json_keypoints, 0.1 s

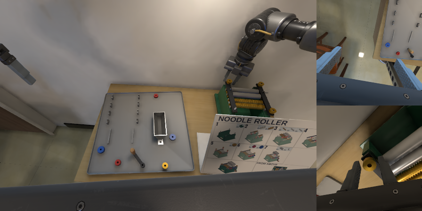R 605 -410 152, 0 0 -100, -60 -80 0, 37. L 420 400 396, 0 0 -100, -17 -98 0, 110. Base. Head -3 56. Camera 121 -4 666, 56 -3 -83, -5 -100 0
{"right": {"points": [605.1, -409.6, 272.1, 622.1, -386.8, 152.1, 587.9, -432.3, 152.1]}, "left": {"points": [420.2, 400.5, 515.6, 408.9, 336.3, 395.7, 431.5, 464.3, 395.5]}, "base": [0.0, 0.0, 0.000], "head": [-0.055, 0.977]}

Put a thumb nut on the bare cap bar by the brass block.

{"right": {"points": [605.4, -409.7, 271.9, 622.1, -386.7, 151.9, 588.3, -432.4, 151.9]}, "left": {"points": [420.3, 400.5, 515.6, 409.1, 336.2, 395.8, 431.6, 464.3, 395.5]}}
